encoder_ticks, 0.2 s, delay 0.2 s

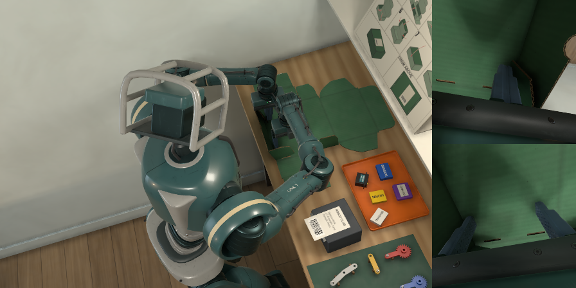R joints 68 -13 -91 59 70 -83 2, 424 139 15, 0 -1 -100, 95 -31 0, 94. L joints 41 50 -52 103 62 -96 -68, 423 272 25, -4 2 -100, -94 34 5, 0. Torso joints 400. Base. Camera -161 -821 1591, 19 57 -80, 85 -50 -16
2826,1897,1014,2722,2842,1099,2070,94,2516,2614,1456,3217,2752,953,1275,0,400,0,0,2048

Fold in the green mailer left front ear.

2810,1889,1000,2699,2832,1119,2063,95,2553,2587,1456,3121,2750,962,1209,0,399,0,0,2048
